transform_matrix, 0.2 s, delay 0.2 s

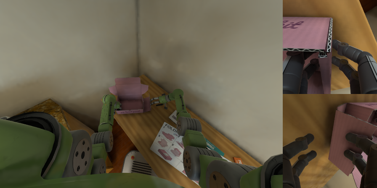R 591 -36 76, 5 66 -75, -31 73 61, 56, tips 19 -36 146, 18 36 147, -18 36 147, -18 -35 146. L 507 314 25, 24 1 -97, -20 98 -4, 3, tips 18 8 146, 18 -11 146, -18 -10 146, -18 9 146. Base. Camera 107 13 862, 59 10 -81, 16 -99 0
right matrix: -0.948 -0.314 0.048 0.591 -0.207 0.726 0.655 -0.036 -0.240 0.612 -0.754 0.076; gripper: 0.056; thumb: 0.019 -0.036 0.146; index: 0.018 0.036 0.147; middle: -0.018 0.036 0.147; ring: -0.018 -0.035 0.146
left matrix: -0.948 -0.204 0.242 0.507 -0.209 0.978 0.007 0.314 -0.238 -0.044 -0.970 0.025; gripper: 0.003; thumb: 0.018 0.008 0.146; index: 0.018 -0.011 0.146; middle: -0.018 -0.010 0.146; ring: -0.018 0.009 0.146
base: 0.000 0.000 0.000

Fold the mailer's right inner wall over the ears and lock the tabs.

right matrix: -0.947 -0.322 0.020 0.581 -0.210 0.662 0.719 0.010 -0.245 0.676 -0.695 0.088; gripper: 0.057; index: 0.018 0.038 0.147; ring: -0.018 -0.035 0.147
left matrix: -0.949 -0.203 0.243 0.507 -0.208 0.978 0.005 0.314 -0.238 -0.046 -0.970 0.026; gripper: 0.000; thumb: 0.018 -0.014 0.132; index: 0.018 0.023 0.125; middle: -0.018 0.023 0.124; ring: -0.018 -0.027 0.123
